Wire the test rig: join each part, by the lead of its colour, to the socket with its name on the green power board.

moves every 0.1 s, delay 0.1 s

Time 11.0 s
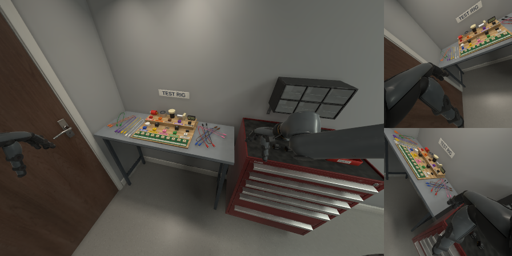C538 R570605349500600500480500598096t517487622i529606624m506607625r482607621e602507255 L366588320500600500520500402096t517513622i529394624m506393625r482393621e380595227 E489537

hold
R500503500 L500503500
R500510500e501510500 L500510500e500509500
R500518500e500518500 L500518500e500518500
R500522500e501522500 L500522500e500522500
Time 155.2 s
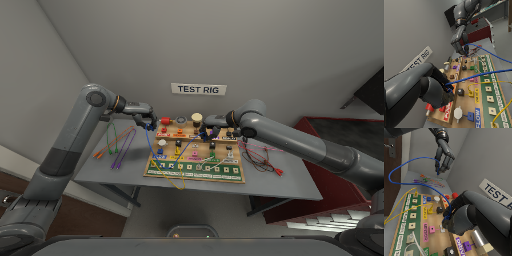C550 R515615334476597491421487560000t517538623i525560625m506548623r486542556e616578268 L454606341520598491414513451000t517465623i524443625m506453622r486457556e395603261 E500549

R499500495500502499500 L501519501
L500510500499499500500
hold
R501500500500500499500 L500500500
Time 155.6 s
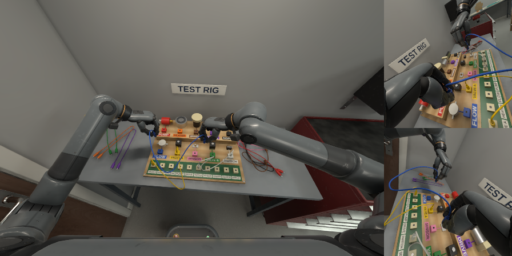C550 R514615331478597492424488563000t517538623i525560625m506548623r486542556e616578267 L454618342520597488415511448000t517465623i524443625m506453622r486457556e396605258 E500549

hold
Rm500503502
L500504500
L500510500499500499500
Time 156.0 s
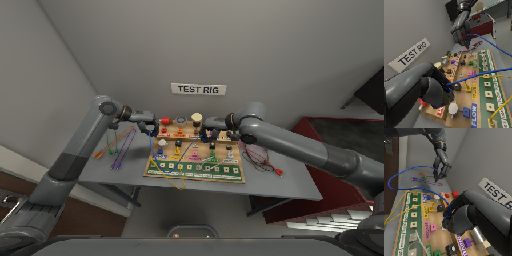C550 R514615331479597492424489563000t517538623i525560625m506548623r486542556e616578267 L454618342520597488416511447000t517465623i524443625m506453622r486457556e396605258 E500549

L499521500496500499500i498521490m500499501
L499531500494501498500
L499537500494501498500e509509497
L499538500495500498500
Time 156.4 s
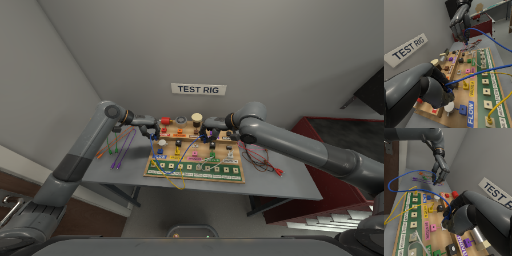C550 R514615332479597492424488563000t517539623i525560625m506548623r486542556e616578267 L454627342522596483415510447000t517465623i524443625m506453623r486457556e398606258 E500549

L500536500497500499500
R500500499 L500532500499500499500
L499524499
L500516500500500500500
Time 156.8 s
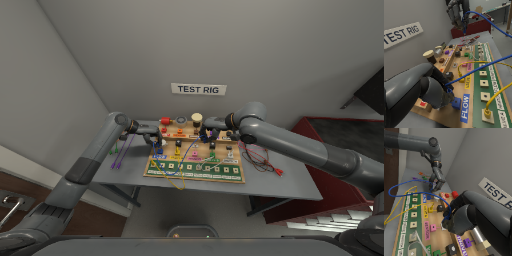C550 R514615331479597492424488563000t517539623i525560625m506548623r486542556e616578267 L453642342524594478416509447000t517465623i524443625m506453623r486457556e401610256 E500549

L500510500
L500507500
L500505500
L500504500
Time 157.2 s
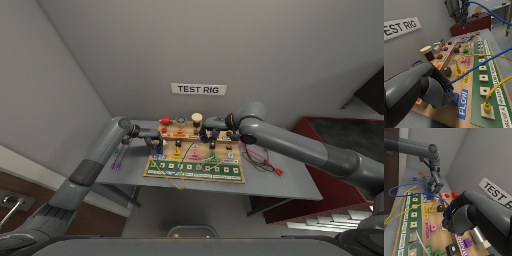C550 R514615331479597492423488563000t517539623i525560625m506548623r486542556e616578267 L453647341524594478416509447000t517465623i524443625m506453623r486457556e402611256 E500549

L500504500
hold
hold
Li498520491
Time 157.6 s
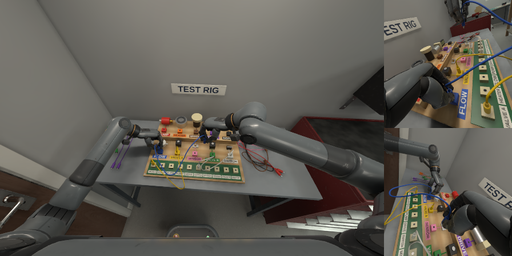C550 R514615332479597492423488563000t517539623i525560625m506548623r486542556e616578267 L453648342524594478416509447000t517465623i524444625m506453623r486457556e402611256 E500549

hold
L500504500500500501500t506475490i498522490m500500501
L501506499502500503500t506473489i498524489m500501500
L502506497504500504500t506472488m500502499
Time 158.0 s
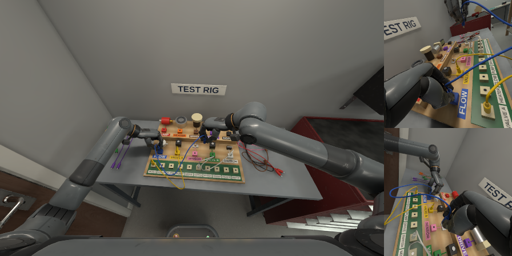C550 R514615332479597492423488563000t517539623i525560625m506548623r486542556e616578267 L453648342523595478415509447000t517465623i524443625m506453623r486457556e402611256 E500549

L501506497504500504500
L500507498i498525488
L500508499t506474489
L499509499500500501500
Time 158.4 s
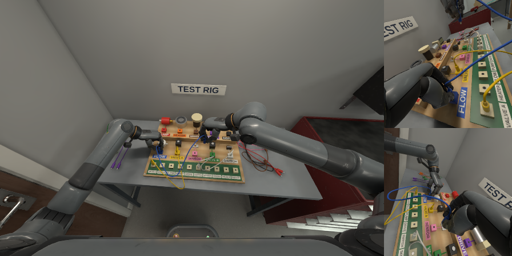C550 R514615332479597492423488563000t517539623i525560625m506548623r486542556e616578268 L453649341519597483415507448000t517464623i524443626m506454623r486457556e402611254 E500549

L499509499
L500510499
L500511499
L499513499t503472487i498519492m500508494
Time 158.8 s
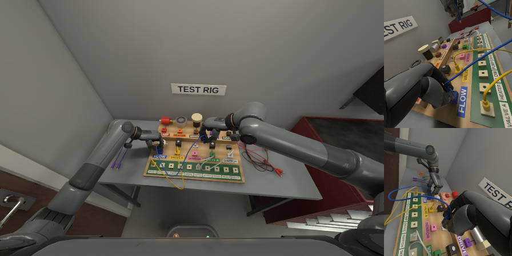C550 R514615332479597492423488563000t517539623i525560625m506548623r486542556e616578268 L453650342519597484415508448000t517464623i524443626m506454622r486457556e402611254 E500549

L500501500
L500500500
L501501501500500500500i498522491
hold
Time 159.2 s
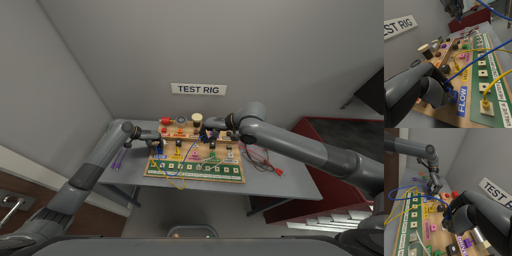C550 R514615331479597492424489563000t517539623i525560625m506548623r486542556e616578267 L453650341518597483415507448000t516462622i524442626m506456620r486457556e402611253 E500549

hold
Rt504513495
L500500500
L500498499
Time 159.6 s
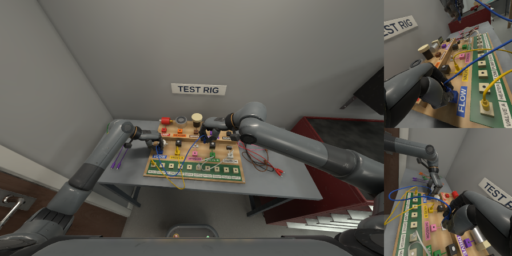C550 R514615331479597492423488563000t517538623i525560625m506549623r486542556e616578267 L453650341518597483415507448000t516462622i524442626m506456620r486457556e402611253 E500549

hold
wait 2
L501498500
R497499504501499501500 Lt502486495i499512496m500503498
R492499511501498504500 Lt500499500i500500501m500501500
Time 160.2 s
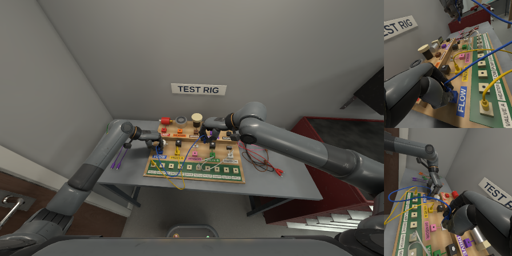C550 R514615331479597492423488563000t517538623i525560625m506549623r486542556e616578267 L453649340518597483415507448000t516462622i524442626m506456620r486457556e402611253 E500549

R484497519503496507500 Lt500501500i500499500m500499500
R475495526506495511500 L500499500t500501500i500499499m500498500
R469494527509495513500 L500497500t500501500i500496500m500497500
R467494521512496514500t504515495i499484494m500502501 L499493501t500502499i500497498m500496500
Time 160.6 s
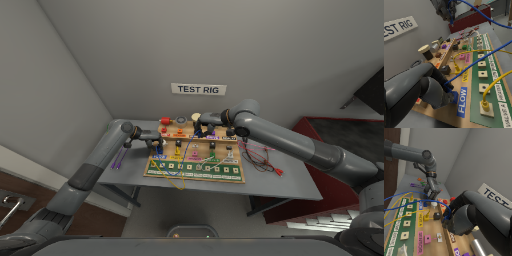C550 R507614339469595495422478558000t517538623i525560625m506549623r486542556e611582272 L453649341518597483415507448001t516465623i525440627m506455620r486457556e402611253 E500549

R465496513514499514500t504517493i499483493m500501500 L497485503t500508500i501491498m500485502r500501504
R464497504515502513500t504519492i499482492m500499500 L496476505t500512500i501492498m500481503r500502506
R461498494514505510500 L495468506t501508501i501494499m500483503r500503507
R457500485511509507500m500500501 L493463507499500500500i500499500r500501505
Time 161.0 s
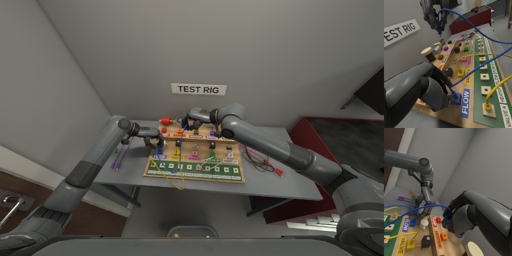C550 R491611346451587512427452549000t517539623i525560625m506548623r486542556e602593274 L452643342518597483415507448018t516471623i525432625m506442622r487459560e400609255 E500549

R458500479505511502500 L493459508m500496501r500500504
R462500475498511496500 L495458506i500501500m500498501
R472503475493509492500t505516494i499484494m500502501r500501500 L492460507r500500502
R483507477488505490500t504513496i499486495m500503501e473510502 L486464511500501501500
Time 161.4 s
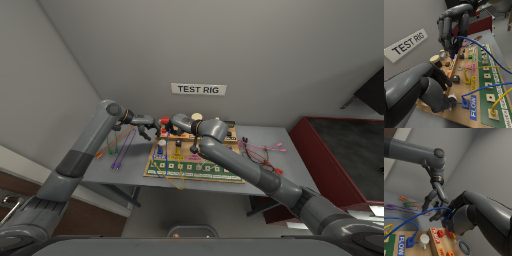C550 R476611340450583525436445553000t517539623i525560624m506548624r486542556e583614267 L450628345518597483415507448027t517475623i526431625m506433624r487460565e398605261 E500549

R494513478485501490500t504515495i499485494m500502501 L475472513500501503500
R501517478484497490500t504517493i499483493m500501500 L464482512500502504500
R505519478484494491500t504515494i499485494m500502501 L459492502500501504500
R508521477485493493500t504513496i499486495 L458496489500500503500
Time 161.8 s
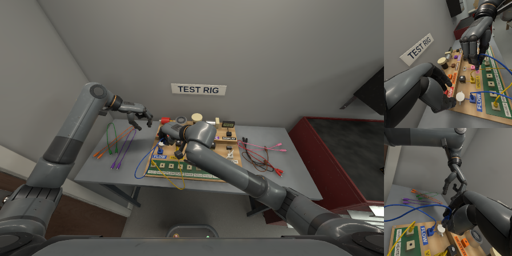C550 R470617328465593508431469566000t517538623i525560625m506548624r486543556e576616268 L439613350515597482414504450027t517475623i525432625m506432625r487460567e394598267 E500549

R509526480488495495500t504514495i499485494 L466498482499499502500
R507532487492496497500t504513496i499486495 L478497483499499502500
R504538494496498498500m500503501 L489498489499499501500
R502540498 L497500496
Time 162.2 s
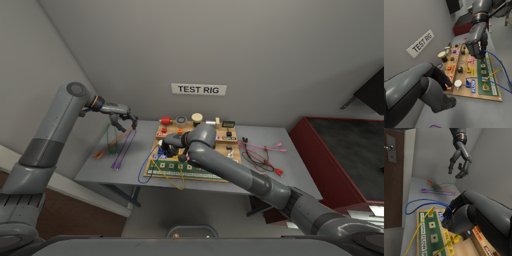C550 R474629320474596489424486564000t517538623i525560625m506548623r486543556e580615268 L425612344511598482414501449027t517475623i525432625m506432625r487460567e389595261 E500549

R501535500
R500526501
R500517500
R500511499
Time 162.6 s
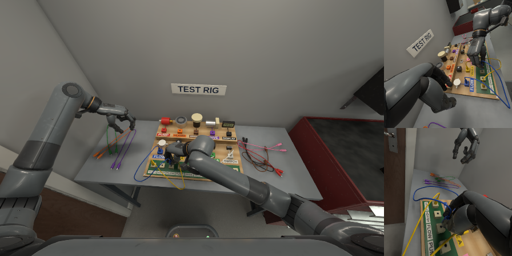C550 R474643319474596488424488564000t517539623i525561625m506549623r486543556e580617263 L424612343512598481414500448027t517475623i525432625m506432625r487460567e388595259 E500549

R500508499t501515494i499489497m500495497
R500505500
R500505500t502517493i499488496m500494497 L500500500
Rt503518493i499486495m500494497
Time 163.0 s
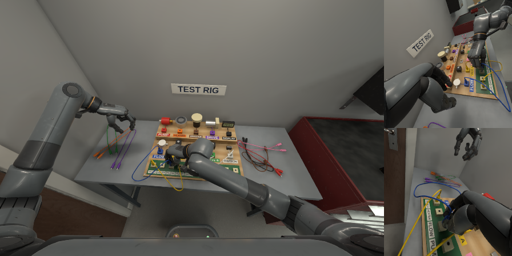C550 R474647319474596488424487564000t516540623i525561625m506547622r486543556e580617262 L424611343511598481414500448027t517475623i525432625m506432625r487460567e388595260 E500549

Rt503520492i499485495m500493497
hold
hold
R502506500500500501500t504525489i499482494m500492495
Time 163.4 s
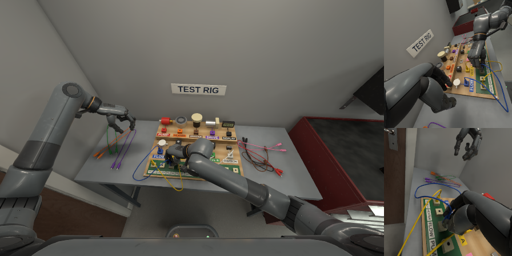C550 R474647319474596488424487564000t516540622i525562625m506546622r486543556e580617262 L424611343511598481414500448027t517475623i525432625m506432625r487460567e388595260 E500549

R503507499501500503500t504526488i498481493m500491494
R504509499501500504500
R503509500t504526488
R502510500500500501500
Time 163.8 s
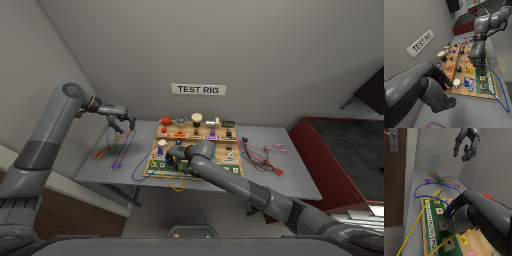C550 R474648319469595489424483563000t516541622i525562626m506546622r486543556e582618260 L424611343511598481414500448027t517475623i525432625m506432625r487460567e388595260 E500549

R501511500
R502512500
R502513500
R501514500
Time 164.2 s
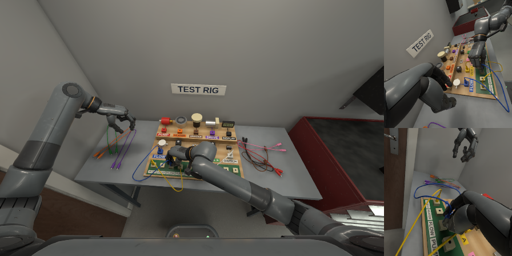C550 R474648320467594490425480563000t517542622i525562626m506546622r486543556e582618259 L424611343511598482414500448027t517475623i525432625m506432625r487460567e388595260 E500549

R501515500
R501515501
R501514501
R501516501
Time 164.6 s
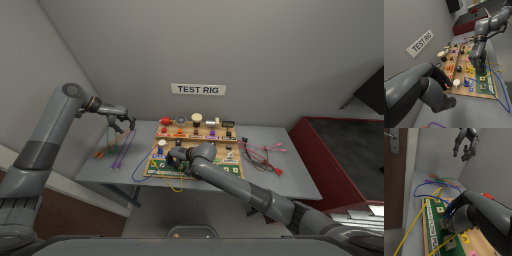C550 R474650319467594490425480563000t517542622i525563626m506546622r486543556e582618259 L424611343511598482414500448027t517475623i525432625m506432625r487460567e388595260 E500549

R500501501499500499500
hold
hold
hold
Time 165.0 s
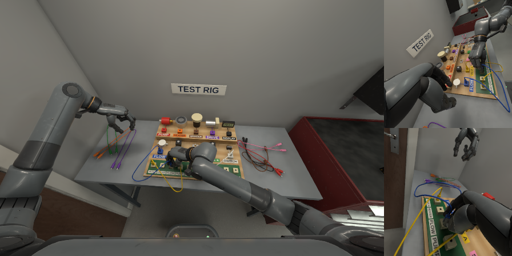C550 R475649319468594490425481563000t517542622i525563626m506546622r486543556e582618258 L424611343511598481414500448027t517475623i525432625m506432625r487460567e388595260 E500549

hold
hold
R501499501499500499500t504524488m500491495
R501497501t504525487i498479492
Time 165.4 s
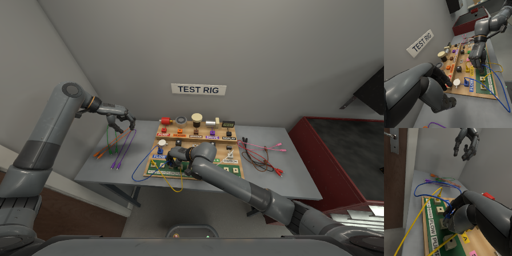C550 R475650319468594490425481563000t517542622i525563626m506546622r486543556e582618258 L424611343511598481414500448027t517475623i525432625m506432625r487460567e388595260 E500549

R501497501
hold
hold
Rt503522490i498481493m500493496r500499501 L498502500500498500500t500499500i500501500m500501500
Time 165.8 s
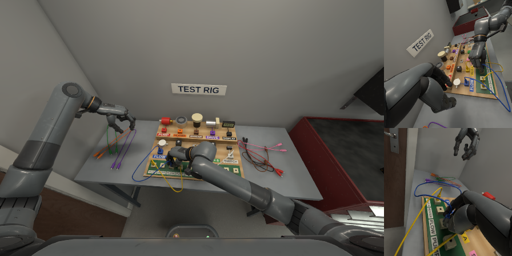C550 R475649319469594489424483563000t517542622i525563626m506546622r486543556e583618259 L424611343512598481414500448027t517475623i525432625m506432625r487460567e389595259 E500549

Rt502507496i499491496m500505499r500498504 L494504501500495501500t500492499i500505499m500504499r500500499
Rt500490501i500502499m500516502r500497507 L490507501501491502500t500498500i500503500m500502500r500500501
R501497500t500484502i501505499m500521503r500499505 L486509502501488502500t500494499i500504499m500503499r500500499
R501493501t500482502i501506499m500519503r500500506 L481512502501484502500t501486496i499507498m500507497r500500497
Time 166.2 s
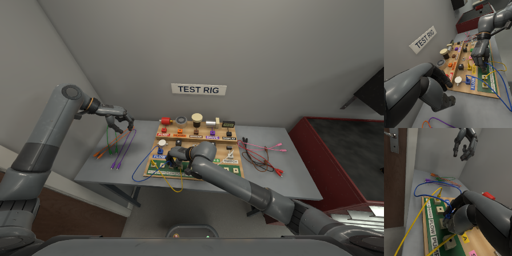C550 R475649319469594489424483563000t517540622i525564625m506550621r487541560e582618259 L421613343511598483419499442020t517471623i525435624m506435624r487460566e388596257 E500549

R502489501t500489501m500513501r500500504 L478514502501482503500t500501500i500499500m500500501r500500501
R504481503t500496500i500502500m500504500 L477515502501481503500m500498501r500500501
R505473505i500499500 L476514502501481503500m500496502r500500502
R506466506t500501500i500499500m500499500 L477514501501482503500t500504501
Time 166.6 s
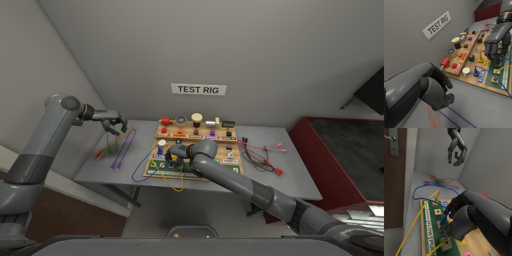C550 R476644320469594489424482563029t517524624i526569625m506570624r487541566e583617260 L412619344512598487437497423016t517468622i525436624m506436624r487460566e387598249 E500549

R508461508m500499500 L478514501501481503500
R507460506 L478514500501481503500
R505459506 L477513499501481502500
R506464513501499501500 L477513498501481502500
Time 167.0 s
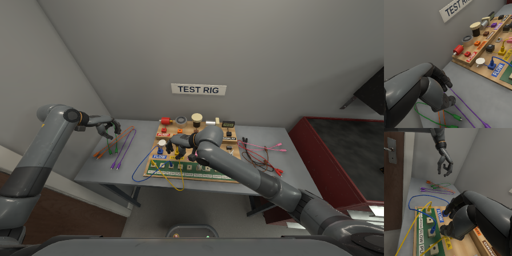C550 R479628322468594489425482563027t517525624i525568625m506569624r487541566e585613266 L402625345511599491461496408021t517472623i525434624m506435625r487460567e387600242 E500549

R510470521501497503500 L478513498501481503500
R518477531501496504500 L478512498501481503500
R526482537501496505500 L479511497501482503500
R533482537500496504500 L479511496500482503500
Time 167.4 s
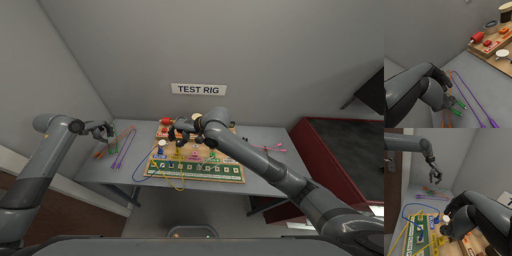C550 R484614331466593489423479560027t517525624i525568625m506568624r487541566e588607274 L392631344510599495490496401021t517472623i525434624m506435625r487460567e389603236 E500549

R536478533499497503500 L479511495500481503500
R537473527497499500500 L480510494501481502500
R537469521495501498500 L480509493501481502500
R535464515494503495500 L480509493500481502500
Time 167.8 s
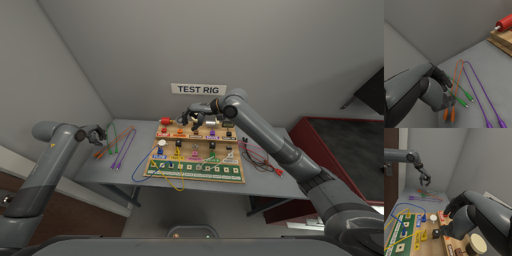C550 R498605345463592486421477557027t517525624i525568625m506568624r487541566e593599278 L382636342507600498518497402021t517472623i525434624m506435625r487460567e391605232 E500549

R532461511493505493500 L481508493499481503500
R529459507493507492500 L481508492499481503500
R525461504494507491500 L481508492500481502500
R518470502495506492500 L482507491500481502500
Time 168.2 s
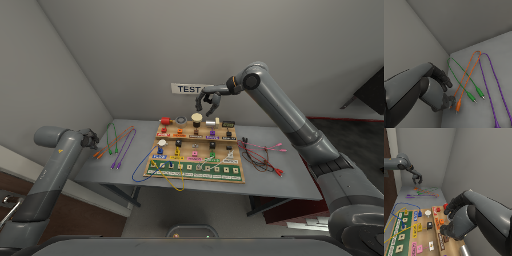C550 R513588351470593480424489565027t517525624i525568625m506568624r487541566e598587284 L373639339504600499546498411021t517472623i525434624m506435625r487460567e394609230 E500549

R511481500497504495500 L483506491499482502500
R505490500 L485506492499484502500
L487505493499486502500
R500500500 L491503495500489501500
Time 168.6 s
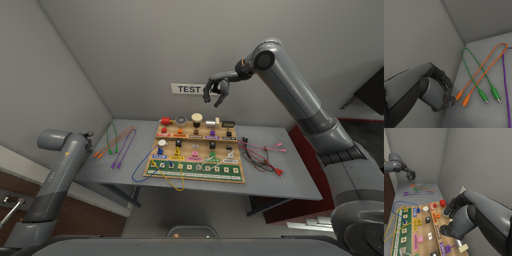C550 R519578351476594477428498570027t517525624i525568625m506568624r487541566e600580288 L366642335502600499568499427021t517472623i525434624m506435625r487460567e398611230 E500549

L495501497500493501500
L497500498
hold
L500500500
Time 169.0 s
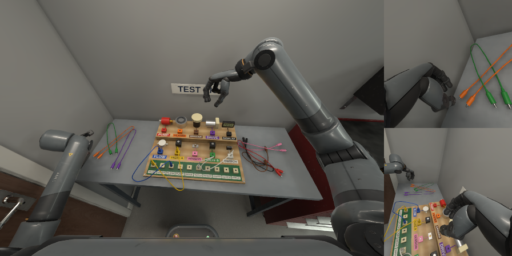C550 R519578351476594477428498569027t517525624i525568625m506568624r487541566e599580288 L363643333500600499576499435021t517472623i525434624m506435625r487460567e399612231 E500549

hold
L500501501
L500506502500497500500
L500512504500493500500
L500519507500489500500
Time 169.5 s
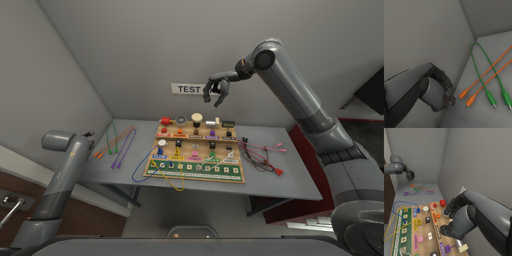C550 R519578351476594477428498569027t517525624i525568625m506568624r487541566e599580288 L362645334500600499578499438021t517472623i525434624m506435625r487460567e399613231 E500549

L500524509500488500500
L500523507500490500500
L500520504500494500500
L500513502500497501500
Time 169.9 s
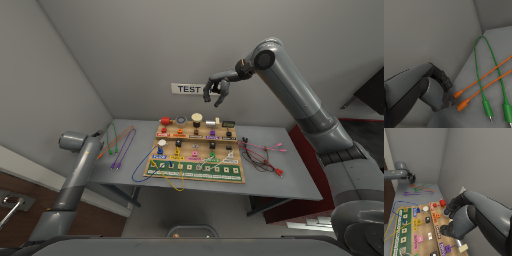C550 R519579351476594477428498569027t517525624i525568625m506568624r487541566e599580287 L362655337501600499587499451021t517472623i525434624m506435625r487460567e403615237 E500549

L500507501
L501504502
L502502504
L503501505
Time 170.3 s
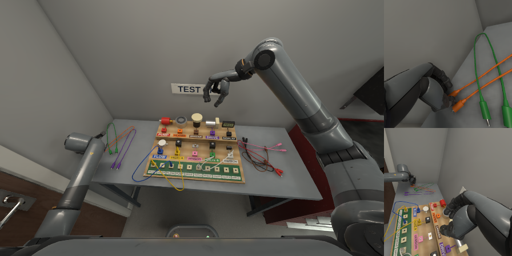C550 R519578351476594477428498569027t517525624i525568625m506568624r487541566e599580288 L363658338500600499588500452021t517472623i525434624m506435625r487460567e405616238 E500549

L503501504
L501501500
L498501496
L497502494
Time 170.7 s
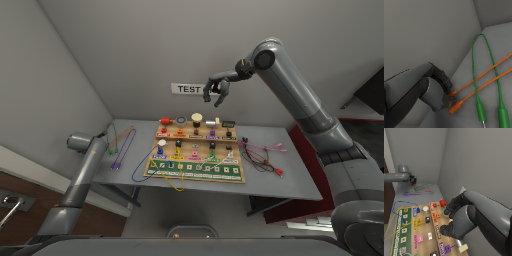C550 R519579351476594477428498569027t517525624i525568625m506568624r487541566e599580287 L363658339500600499588500452021t517472623i525434624m506435625r487460567e405616239 E500549

L497502495
L499501498
L501501501
L501501503
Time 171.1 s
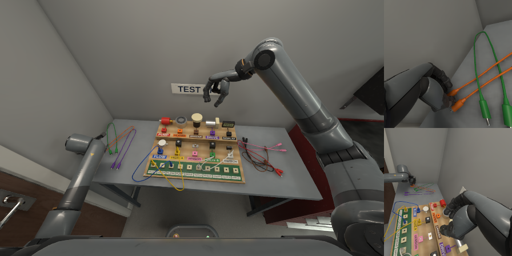C550 R519578351476594477428498569027t517525624i525568625m506568624r487541566e600580288 L363659337500600499588500452021t517472623i525434624m506435625r487460567e405616238 E500549

L501501503
hold
hold
hold
Lt500496500i500504500m500505500
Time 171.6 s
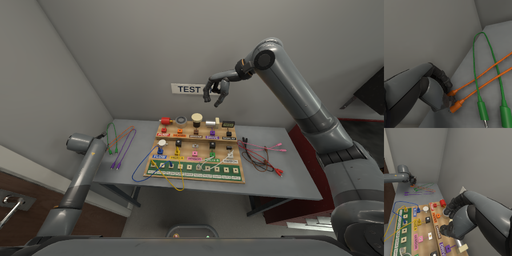C550 R519578351476594477428498569027t517525624i525568625m506568624r487541566e599580288 L363659338500600499588500452021t517472623i525434624m506435625r487460567e405616239 E500549

hold
Lt500496500i500504500m500505500
L500501500t500496500i500504500m500506500
Lt500496500i500504500m500505500
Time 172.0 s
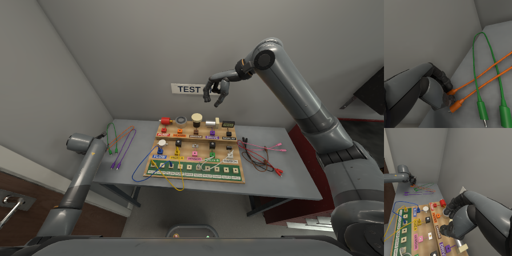C550 R519578351476594477428498569027t517525624i525568625m506568624r487541566e599580288 L363659338500600499588499452014t517469623i525438624m506439625r487460567e405617239 E500549

Lt500496500i500504500m500506499
Lt500501500i500504500m500500499
Li500504500
L500502500t500496499i500501500m500503499
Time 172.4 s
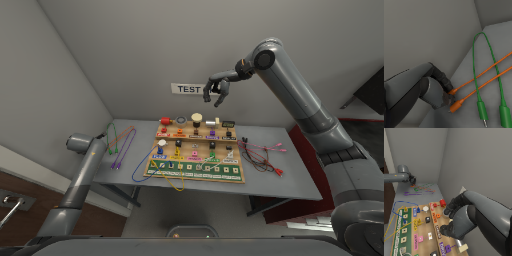C550 R519578351476594477428498569027t517525624i525568625m506568624r487541566e599580288 L363659338500600499588500452010t517469624i524442625m506442625r487460567e405617239 E500549

L500502500t501489497i500502498m500506498r500500498
Lt502484496i500504498m500508498r500500497
Lt502483495i500506498m500507497
Lm500508497r500500497
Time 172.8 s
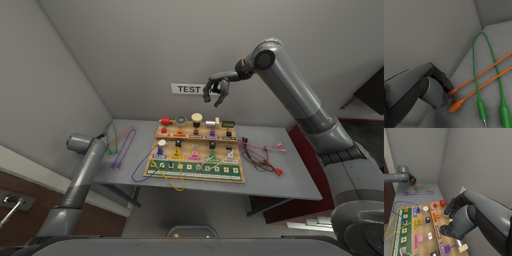C550 R519578351476594477428498569027t517525624i525568625m506568624r487541566e599580288 L363659338500600499588500452007t517467623i524442624m506444625r487460565e405617239 E500549

Lt501486495m500508496r500500497
Lr500500497
Lr500500497
hold
Lr500499497
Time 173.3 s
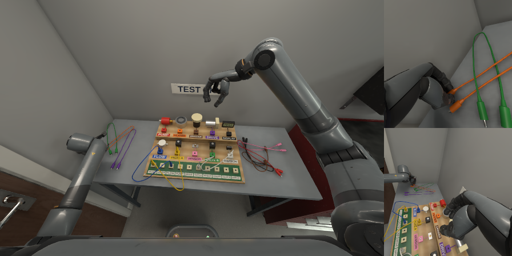C550 R519578351476594477428498569027t517525624i525568625m506568624r487541566e599580288 L363659338500600499588500452007t517467623i524443624m506444625r487460560e405617239 E500549

hold
Rt500495500i500505500m500505500 L500500500
L500497500500501500500r500499499
L501492500499503500500
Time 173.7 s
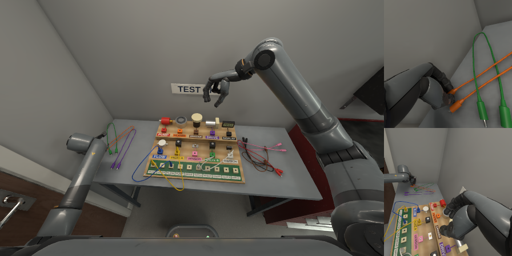C550 R519578351476594477428498569031t517523624i526571625m506571625r487541566e599580288 L363659338500600499588500452007t517467623i524443625m506444625r487459558e405617239 E500549

L502486499499505501500
L503482498498507503500
L504479498497510503500
L505475499497513504500
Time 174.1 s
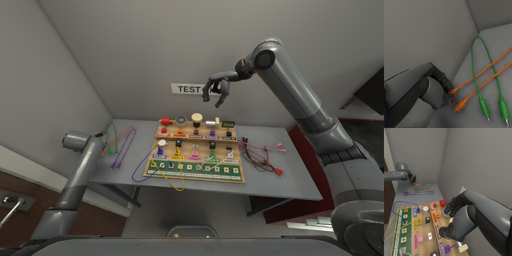C550 R519578351476594477428498569036t517520624i526573625m506573625r487541566e599580287 L364654338498600497584500446007t517467623i524443625m506444625r487458557e404615237 E500549

L506473499496515505500
L507471498495516505500
L508469498495517505500
L508467497495518505500
